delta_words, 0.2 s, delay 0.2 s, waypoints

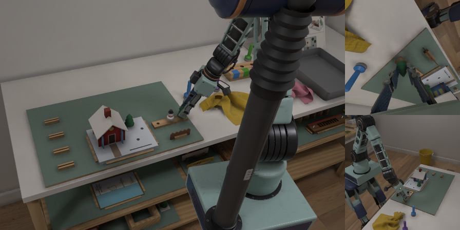R 114 826 975, -39 92 3, -7 0 -100, 27. Base. Camera 884, 6 66 75, 100 -8 0

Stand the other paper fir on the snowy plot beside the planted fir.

R left 6 up 42 near 4 tipaway 1 close 3 B500500500
